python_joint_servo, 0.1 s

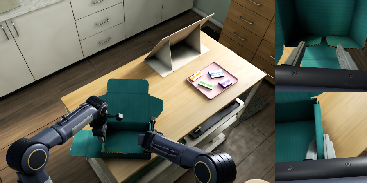R joints -13 27 10 114 -69 34 72, 503 -103 891, 52 1 -85, 1 -100 0, 9. L joints -13 31 8 86 -24 72 -63, 487 115 946, 1 -1 -100, -100 4 -1, 63. Torso joints 428. Base. Camera -53 -74 1928, 63 3 -77, 4 -100 0
right.servo_j([-0.224, 0.465, 0.177, 1.986, -1.197, 0.595, 1.258])
right.gripper.move(0.009)
left.servo_j([-0.227, 0.537, 0.148, 1.508, -0.422, 1.251, -1.092])
left.gripper.move(0.063)
torso.move(0.428)
base.move(0.000, 0.000, 0.000)

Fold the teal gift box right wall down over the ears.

right.servo_j([-0.230, 0.490, 0.144, 2.002, -1.256, 0.564, 1.321])
right.gripper.move(0.008)
left.servo_j([-0.224, 0.545, 0.144, 1.517, -0.425, 1.242, -1.091])
left.gripper.move(0.064)
torso.move(0.427)
